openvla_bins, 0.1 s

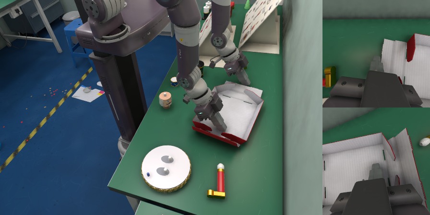R 214 68 805, 56 75 34, -52 65 -56, 0. L 354 -105 954, 57 73 37, -52 67 -53, 0. Base. Camera 661, -11 -70 -71

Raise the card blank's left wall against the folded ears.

128 128 128 128 128 128 1 126 127 124 128 128 128 0 128 128 128
